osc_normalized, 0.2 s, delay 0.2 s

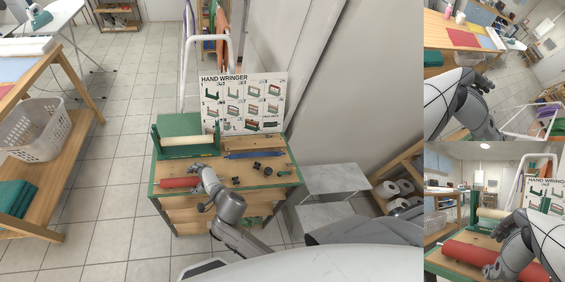R 475 -44 70, 39 50 -77, 92 -19 35, 54, tips 13 16 134, 25 85 135, 7 86 135, -11 86 131. L 590 239 644, 61 -69 -39, -58 -72 37, 104, tips 9 10 133, 25 -112 135, 6 -113 135, -11 -113 131. Base. Head -17 52. Camera 125 -20 756, 59 -18 -79, -29 -96 0

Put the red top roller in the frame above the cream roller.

[0.036, 0.017, -0.074, 0.000, 0.000, 0.000, -0.03, 0.000, 0.000, 0.000, 0.000, 0.000, 0.000, 0.000, 0.000, 0.000, 0.000, 0.000, 0.000, 0.000, 0.000, 0.000, 0.000, 0.000, 0.000, -1.00, 0.000, 0.000, 0.000, 0.000, 0.000, 0.000, 0.000, 0.000, 0.000, 0.000, 0.000, 0.000, 0.000, 0.000, 0.000, 0.000, 0.000]
